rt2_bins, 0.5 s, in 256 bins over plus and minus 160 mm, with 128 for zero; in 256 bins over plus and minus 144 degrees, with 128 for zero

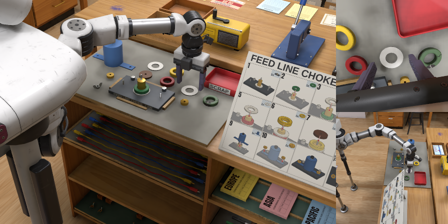R 856 -20 48, 0 0 -100, 11 -99 0, 73. Base. Camera -223 -704 929, 64 46 -62, 59 -80 2

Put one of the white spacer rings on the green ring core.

0 128 129 111 128 128 128 86 128 128 128
